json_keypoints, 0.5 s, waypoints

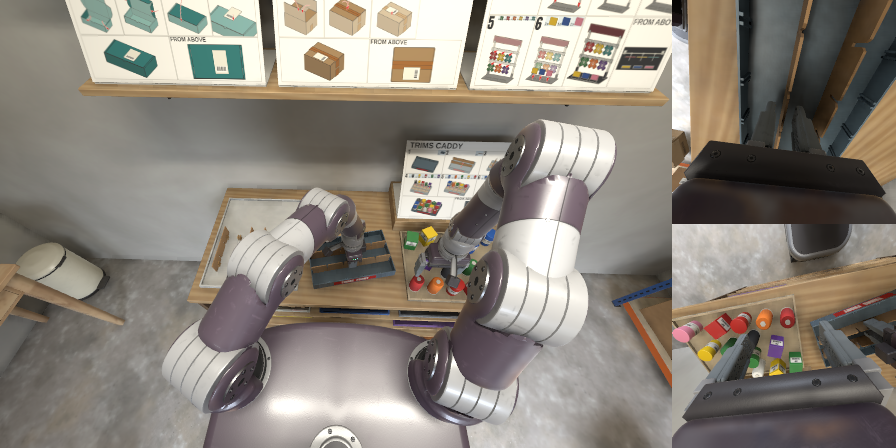R 345 -274 1047, 0 0 -100, 0 100 0, 94. L 455 -38 877, 1 -3 -100, 98 22 0, 26. Base. Camera 15 1 1753, 57 2 -82, 4 -100 0
{"right": {"points": [345.0, -273.7, 1167.3, 344.7, -330.7, 1047.3, 344.7, -216.7, 1047.3]}, "left": {"points": [453.8, -34.0, 996.8, 476.9, -32.9, 876.8, 432.3, -43.0, 876.9]}, "base": [0.0, 0.0, 0.000]}

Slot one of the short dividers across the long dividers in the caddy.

{"right": {"points": [344.5, -273.7, 1167.3, 344.4, -330.8, 1047.4, 344.4, -216.8, 1047.3]}, "left": {"points": [457.9, -1.4, 1028.6, 480.7, 4.0, 908.7, 438.7, -14.1, 908.6]}}
